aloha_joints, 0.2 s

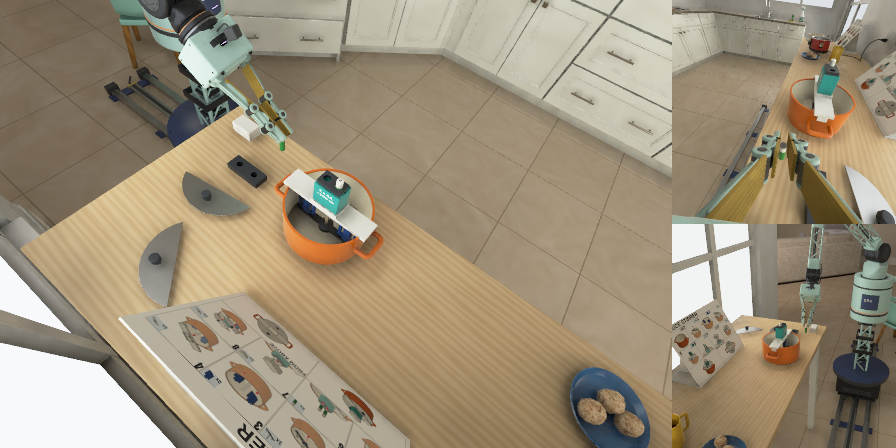R joints 36 49 126 134 47 5, 782 -318 975, 76 10 -64, 13 -99 -1, 12. Torso joints 235. Base. Camera 1190 -725 1539, -23 45 -86, 78 61 12
[0.620, 0.857, 2.196, 2.333, 0.817, 0.091, 0.07, 0.235, 0.000, 0.000, 0.000]

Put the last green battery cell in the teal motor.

[0.600, 0.792, 2.144, 2.295, 0.733, 0.209, 0.00, 0.235, 0.000, 0.000, 0.000]
